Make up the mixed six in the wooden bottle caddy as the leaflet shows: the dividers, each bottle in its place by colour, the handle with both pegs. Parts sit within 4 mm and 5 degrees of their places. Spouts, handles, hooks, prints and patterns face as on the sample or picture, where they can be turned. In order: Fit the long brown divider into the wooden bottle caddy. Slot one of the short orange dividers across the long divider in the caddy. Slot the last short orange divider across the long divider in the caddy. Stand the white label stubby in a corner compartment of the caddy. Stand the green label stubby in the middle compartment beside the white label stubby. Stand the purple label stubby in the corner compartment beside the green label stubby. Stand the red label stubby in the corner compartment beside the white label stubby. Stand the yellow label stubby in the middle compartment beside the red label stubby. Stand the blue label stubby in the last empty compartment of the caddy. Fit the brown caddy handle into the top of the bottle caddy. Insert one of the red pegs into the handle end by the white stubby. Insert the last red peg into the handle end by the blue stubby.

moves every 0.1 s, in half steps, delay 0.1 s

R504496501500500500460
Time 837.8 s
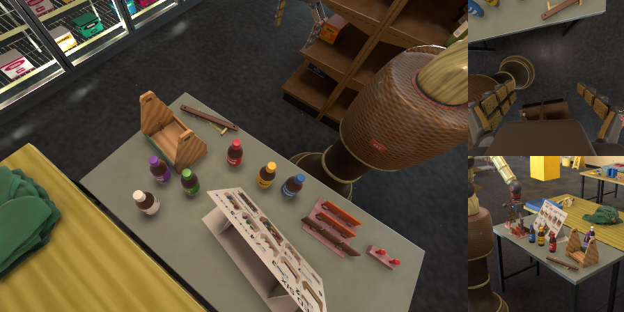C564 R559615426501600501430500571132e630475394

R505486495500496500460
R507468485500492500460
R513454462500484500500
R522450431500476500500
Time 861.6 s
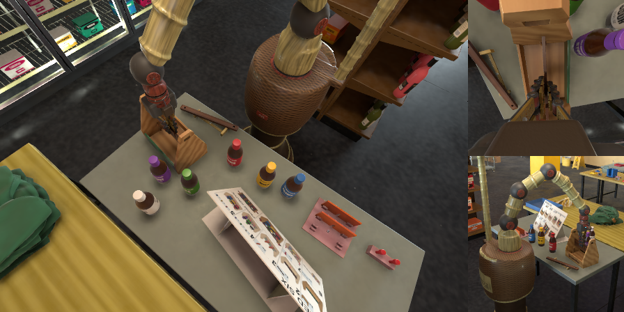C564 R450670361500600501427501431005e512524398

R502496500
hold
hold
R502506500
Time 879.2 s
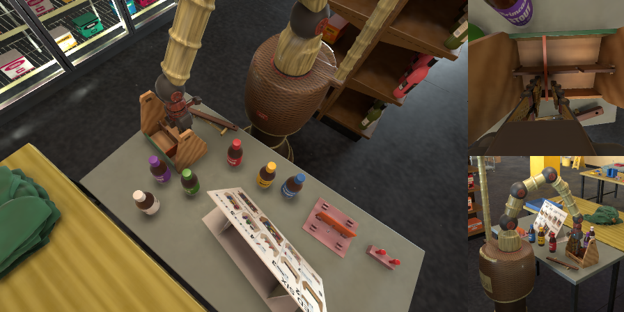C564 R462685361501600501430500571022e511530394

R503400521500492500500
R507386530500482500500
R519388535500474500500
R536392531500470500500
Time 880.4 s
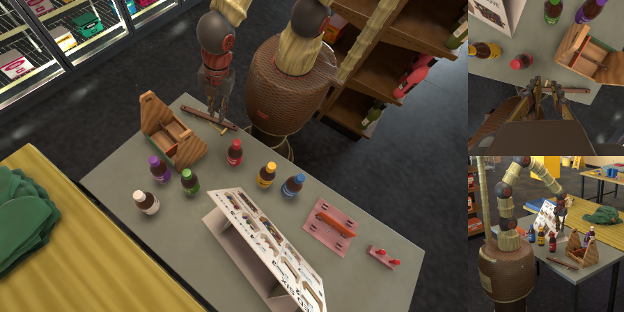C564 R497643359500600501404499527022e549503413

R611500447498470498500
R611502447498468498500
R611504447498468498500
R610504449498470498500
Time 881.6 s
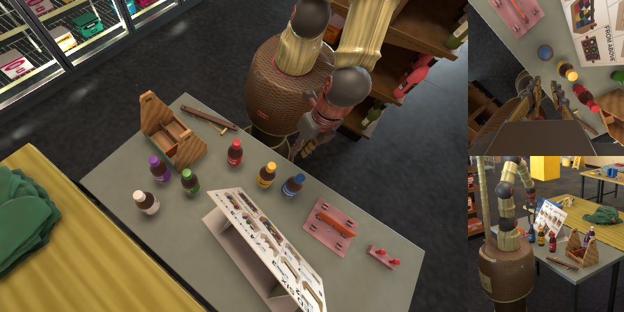C564 R562646326499600501406500465022e568504403

R605516444498468498500
R597522434498470498500
R589528426498470498500
R576538417498470498500
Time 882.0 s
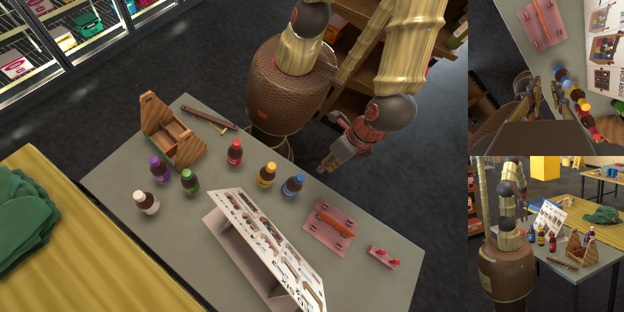C564 R582649313499600501416500446022e575508392

R563546412498468498500
R548556408498468498500
R537564410497470497500
R526576422497472497500
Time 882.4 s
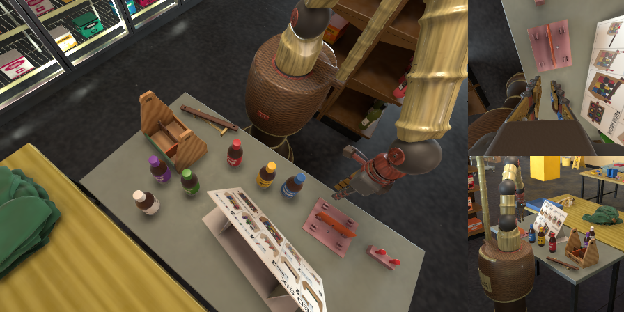C564 R594659295499600502429501429022e581518374

R517578436497476497500
R509568461498484500500
R503550480
R501526496
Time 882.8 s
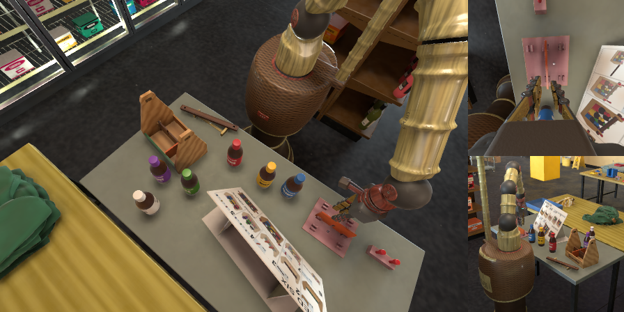C564 R597674283499600502440501420022e584531359

hold
hold
R500498502
hold
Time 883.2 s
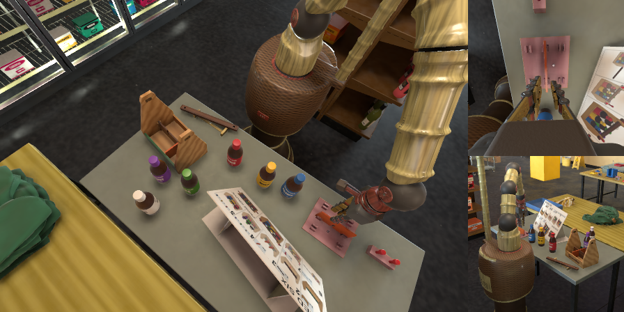C564 R597676283500600501440500420022e585533358

hold
hold
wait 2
R497510503
R497524505
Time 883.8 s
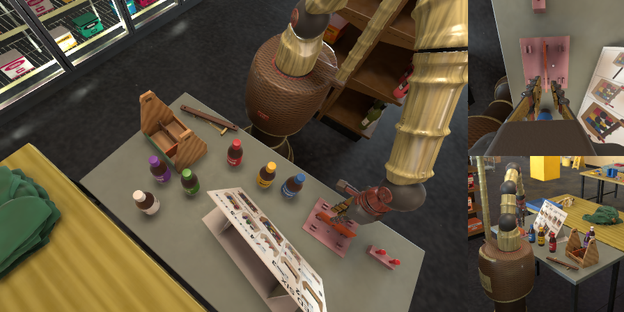C564 R597677283500600501440500420022e585533357

R497538505
R499540504
R500536502
R499526504498500500478
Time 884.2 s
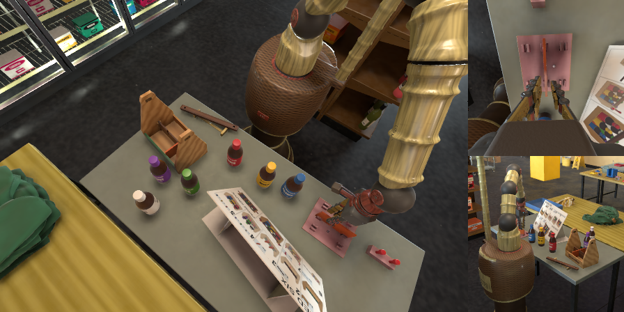C564 R596684283500600501440500420022e585537354

R499512504
R499504504
hold
hold
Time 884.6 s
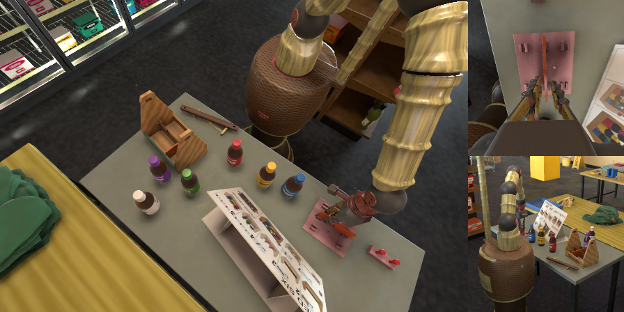C564 R596688283500600500440500420020e585540353

hold
hold
hold
hold
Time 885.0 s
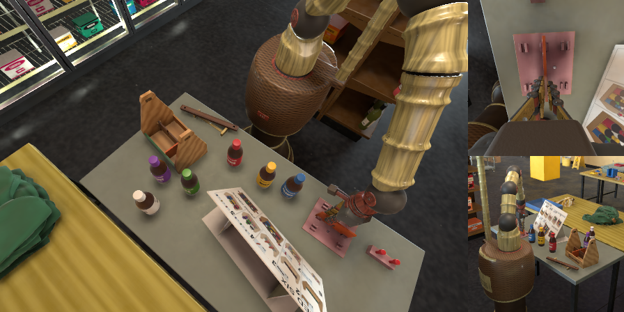C564 R596688283500600500440500420005e585540353

R499476504
R495454505500502500500
R480428508498508500500
R458418513500518500500
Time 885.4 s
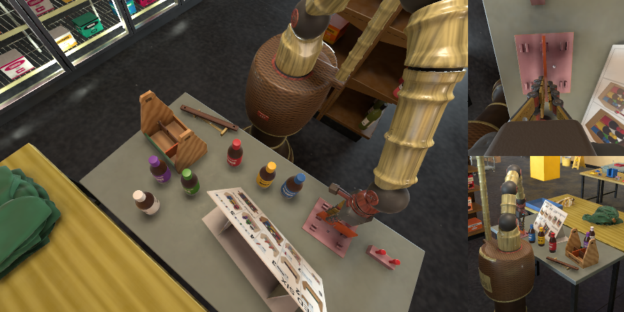C564 R596684283500600500440500420005e585537355

R436412520498524498500
R420416525500528500500
R411422531500528500500
R410426535500528500500
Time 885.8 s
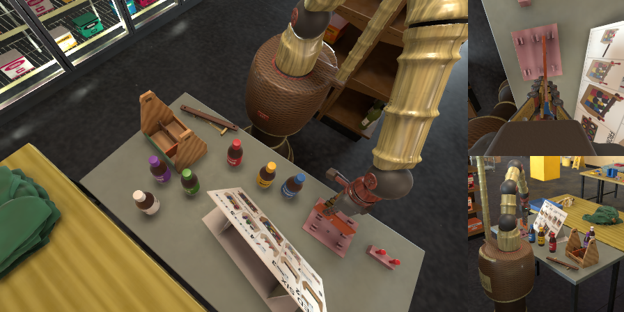C564 R585668287501600498429499430005e578526364

R407430538500528500500
R407432540500528502500
R407434546500528502500
R408438551500528502500
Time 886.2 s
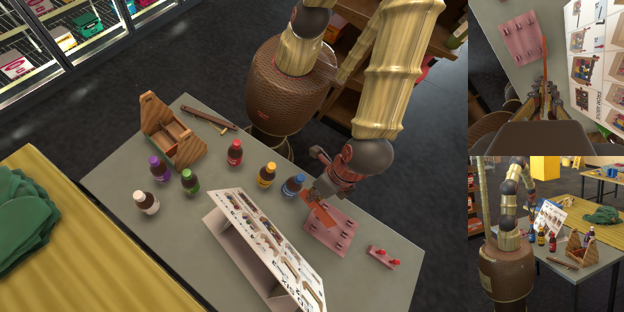C564 R566654294501600498416499445005e569516376

R407440557500528502500
R407444559500528502500
R408448563500528502500
R409452567500528502500
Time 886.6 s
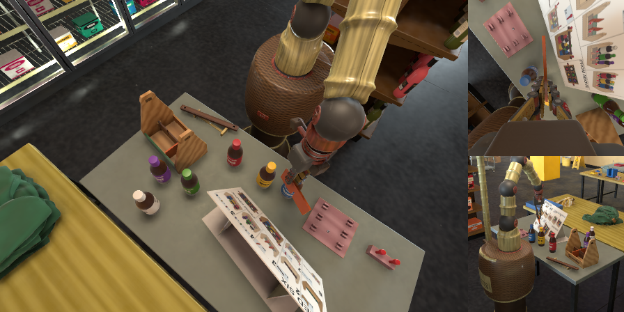C564 R548643305500600496407499462005e563509389

R410454572500528500500
R411456574500528500500
R411460574500528502500
R411464576500528502500
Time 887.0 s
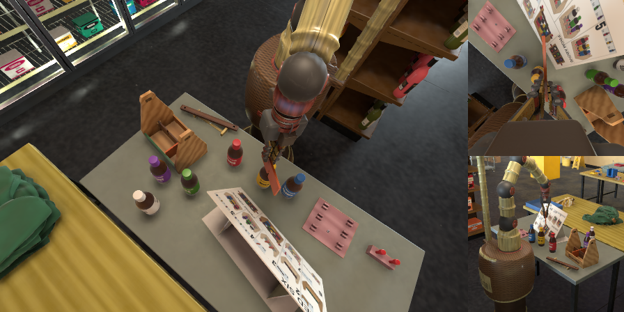C564 R532635317500600495402499479005e560503403

R408466577500528502500
R408470577500528502500
R408474577500528502500
R406476577500528502500
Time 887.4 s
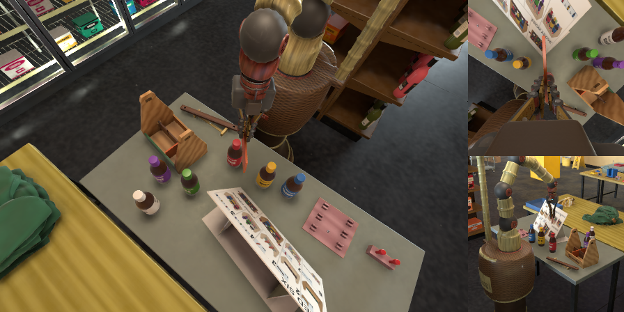C564 R512628334498600494400498500005e559500414

R404482577500528502500
R403486576500528502500
R403494576500528500500
R401500574500528500500
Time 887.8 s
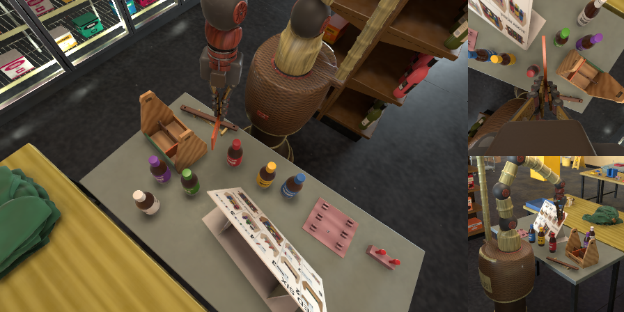C564 R497624347497600493402499517005e557499419

R400512569500528502500
R399524565500528502500
R402540562500528502500
R405554554500528502500
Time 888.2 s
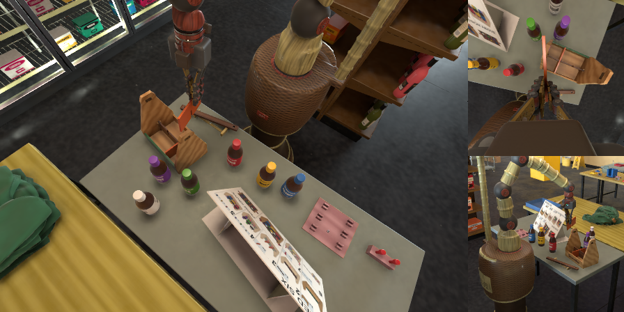C564 R475626363497600492408500538005e549501419

R416574544500528502500
R427588532500528502500
R443600524500528502500
R455606516499528504500
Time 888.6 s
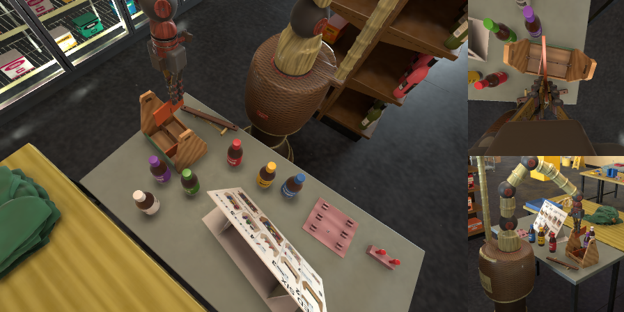C564 R459638372496600492415501553005e534507416

R471608512499526504500
R484604507500522502500
R493582503500514502500
R498554500
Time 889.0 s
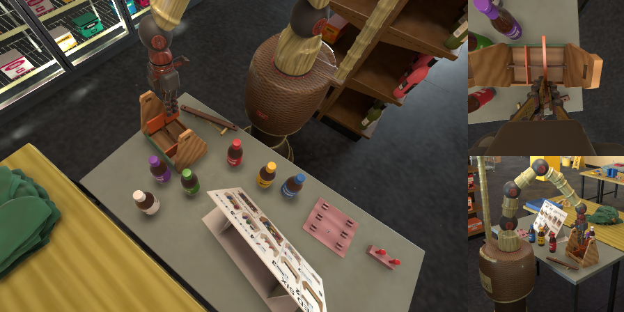C564 R451662375494600493428501569005e520516411

R502526500
hold
hold
hold
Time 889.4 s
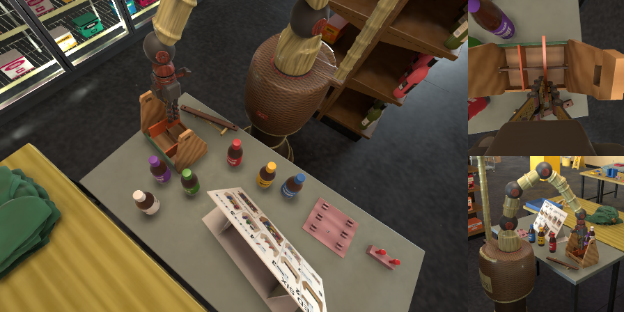C564 R450670375493599493430500571005e516520409

hold
hold
hold
R504496499
hold
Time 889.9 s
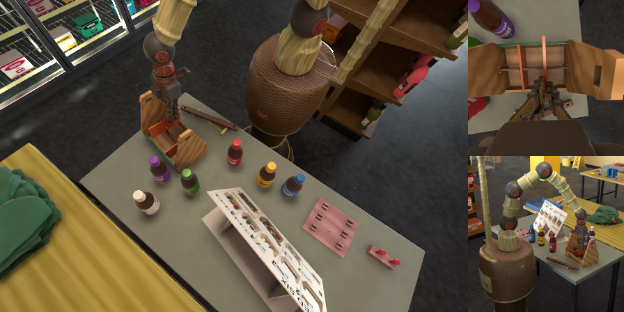C564 R450670375493600493430500571005e516520409

hold
hold
R503508503
R505518503500500502500
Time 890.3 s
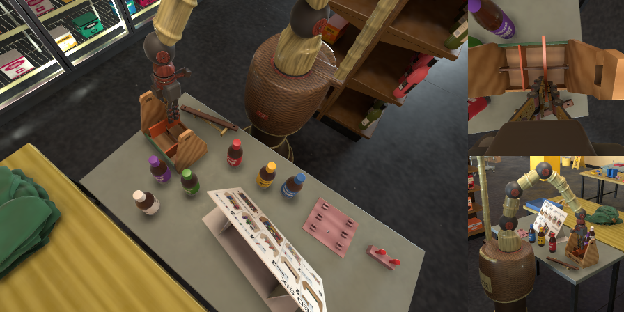C564 R450670375493600493429500571005e516520409

R505526503
R504526501
R503524503
R503518503500500498500
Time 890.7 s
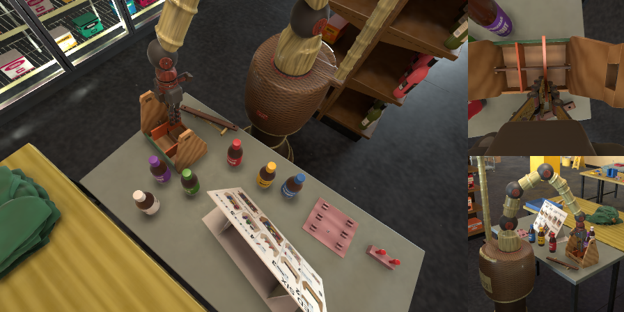C564 R451675375492599493429500571005e514523408

R502510500503500497500
R502506498505500495500
R500506498507500495500
R500506498507500495500
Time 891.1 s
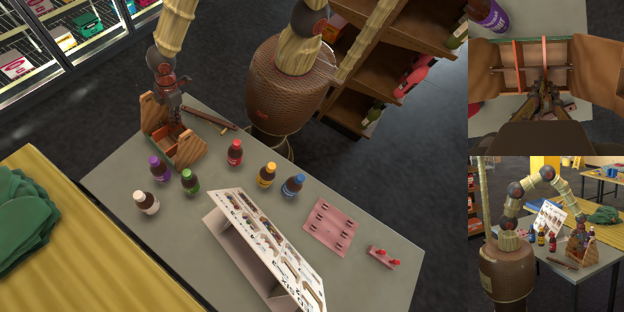C564 R450678375495600495429500571005e512525406

R498510498505500495500
R498512498505500495500
R500508498503500497500
hold
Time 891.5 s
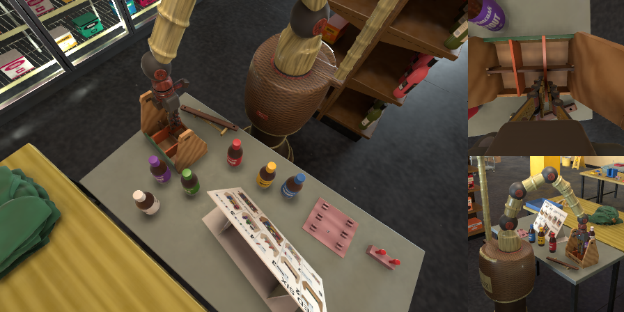C564 R450681375499600500429500571005e508528404

R502494500500500500500
hold
hold
R500510498
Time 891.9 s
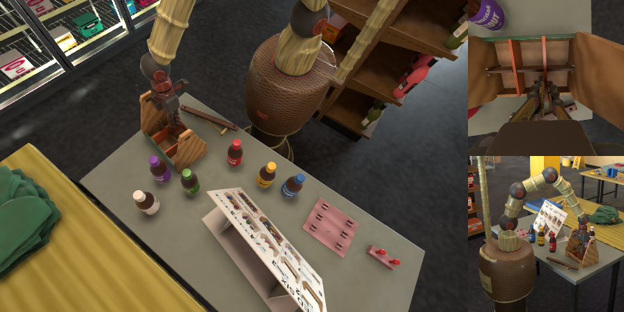C564 R450681375500600500429500571005e508528403

R500522498
R502528500
R504522501500500500516
R504512501
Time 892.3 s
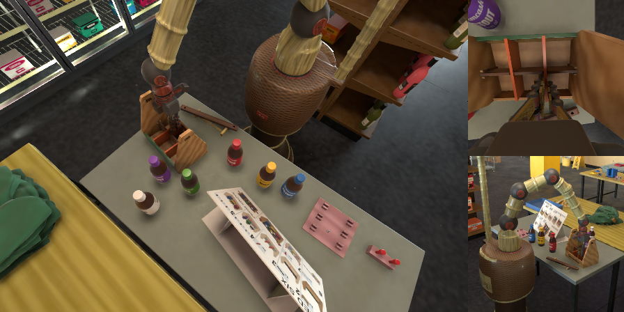C564 R449686374500600500429500571005e506531402

R504504501
hold
R502498500
hold
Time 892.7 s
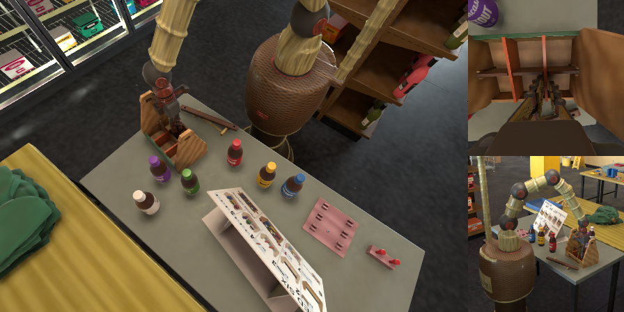C564 R450687375500600500429500571016e505532402

hold
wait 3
R502476500
R502456500
R501440496500494500500
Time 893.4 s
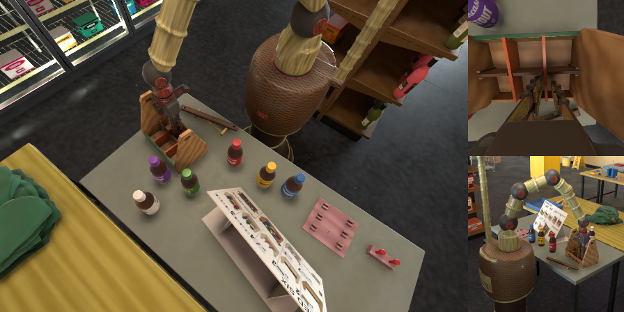C564 R450686374500600500429500571022e505532402

R503440495500486500500
R498434481500476500500
R495430468500466500524
R493430451500460500500
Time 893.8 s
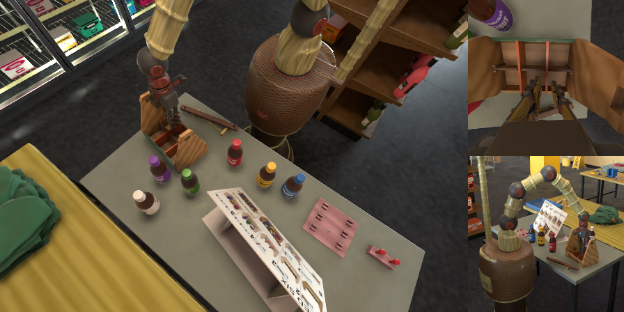C564 R449675373500600500423500564022e511525404

R493434443500460500500
R492440437500460500500
R489444434500460500500
R489448432500460500500
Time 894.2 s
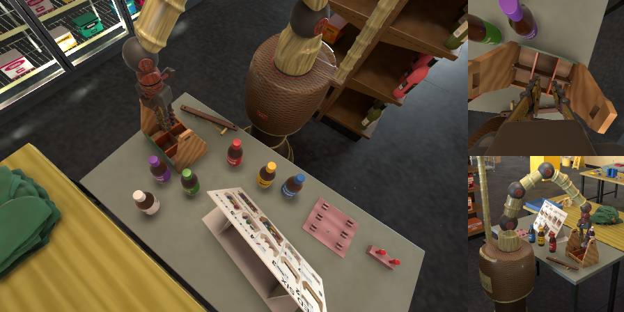C564 R447662362500600500409500541028e515522401

R487450429500458500500
R490454428500458500500
R488452427498460500500
R488454426498460500500
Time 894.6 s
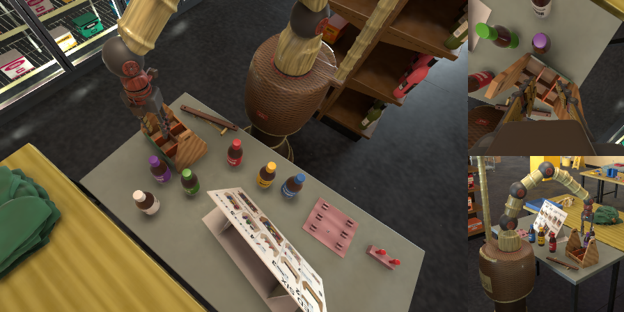C564 R444653350500600501401500516046e515522396

R488454426498460500500
R491460424500458500500
R489464424500460500500
R490470420498460502500
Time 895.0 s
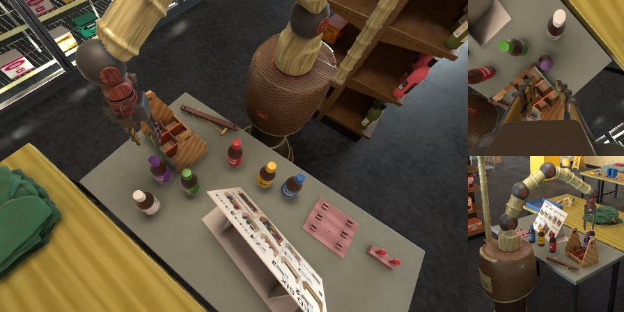C564 R441644332500600501401500484046e514524390

R490476420498460502500
R492486418498458502500
R492498418500460500500
R494514419498460500500
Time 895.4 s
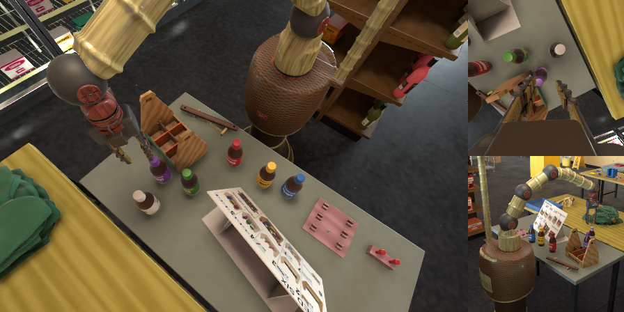C564 R438639316500600500410500457046e512530381

R495526423498460502500
R497540432498460502500
R498542444498464502500
R499542461498476500500
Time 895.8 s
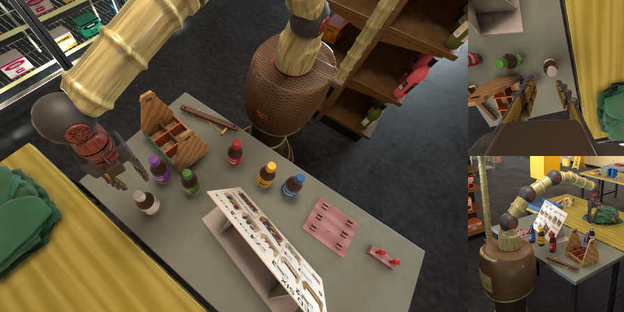C564 R437644301500600501423501436046e508542371

R499536477498486502500
R500520492
hold
hold
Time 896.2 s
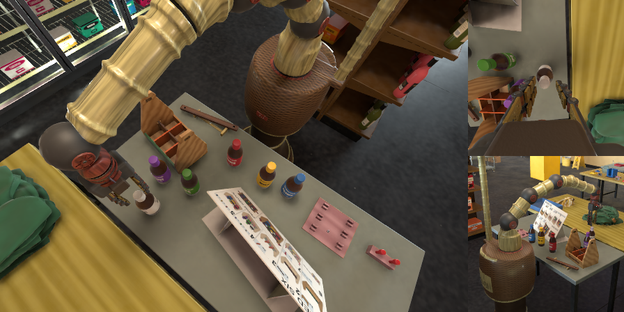C564 R436653293500600500434500425046e506549366

hold
hold
hold
hold
